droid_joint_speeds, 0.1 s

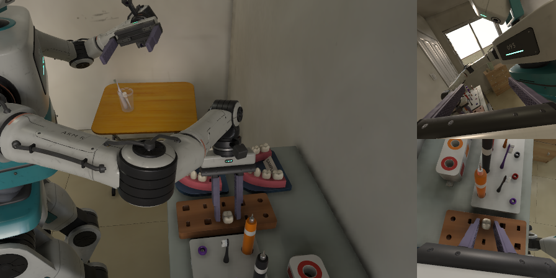R joints 85 44 -97 87 -103 96 148, 490 -333 42, -8 -32 -94, -97 24 0, 40. L joints 44 37 -27 100 -41 87 -76, 355 66 330, -44 -90 -7, -84 44 -31, 128. Torso joints 344. Base. Camera 223 -821 690, 32 73 -60, 92 -38 2

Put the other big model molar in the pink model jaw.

[0.00, 0.00, 0.00, 0.00, 0.00, 0.00, 0.00, 0.98, 0.00, 0.00, 0.00, 0.00, 0.00, 0.00, 0.00, 0.00, 0.000, 0.000, 0.000, 0.00]
